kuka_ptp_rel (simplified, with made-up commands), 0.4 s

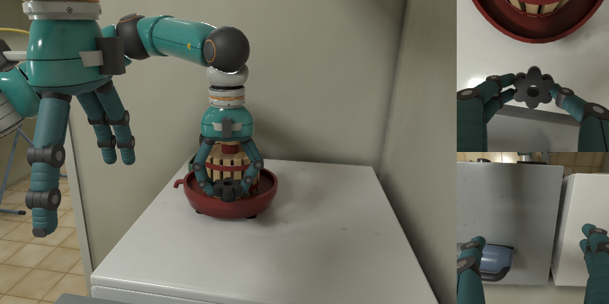R joints 147 56 -82 97 124 -98 -16, 435 -62 251, 0 0 -100, 0 100 0, 126, tips 0 -75 146, 12 74 147, -12 74 147. L joints 135 70 -98 93 -67 85 52, 544 209 121, 1 -1 -100, 100 7 1, 42, tips 0 29 145, 12 -30 147, -12 -30 147. Torso joints 384. Base. Camera 605 -362 394, -10 93 -34, 99 10 0

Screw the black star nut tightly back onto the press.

R: PTP_REL {A1 0.06, A2 0.00, A3 0.02, A4 -0.01, A5 0.02, A6 -0.04, A7 0.02}
L: PTP_REL {A1 7.15, A2 4.37, A3 0.67, A4 -6.85, A5 3.05, A6 11.11, A7 -3.20}
L: GRIP(27.4)
